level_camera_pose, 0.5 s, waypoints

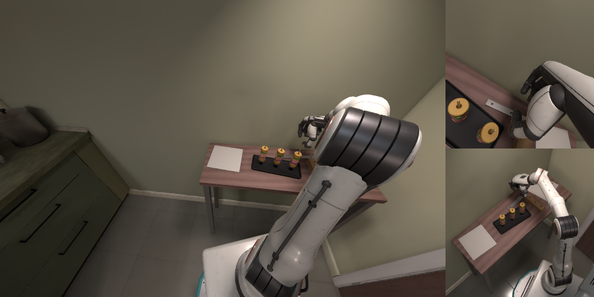R 429 526 617, -9 100 0, 7 1 100, 27, tips 23 33 154, 23 101 156, 9 61 105, -14 57 94, -30 56 83. Base. Camera 683, 0 69 73, 100 0 0
R607632404491600500507501600027t500500500i500500500m500500500r500500500l500500500 B500500500

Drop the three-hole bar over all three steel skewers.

R619664410492600500503500600027t500501500l500499502
